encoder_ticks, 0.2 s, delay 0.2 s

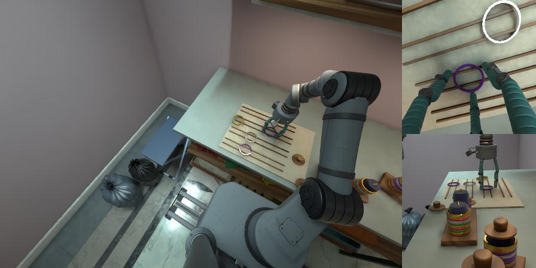R joints 27 -46 52 94 -10 41 -17, 583 63 31, -1 0 -100, -43 90 0, 76. Torso joints 772. Base. Camera -2 201 788, 43 24 -87, 49 -87 0
2356,1520,2637,3113,1932,2511,1856,76,772,0,0,2048

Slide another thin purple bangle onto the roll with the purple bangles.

2358,1518,2638,3115,1933,2506,1858,64,772,0,0,2048
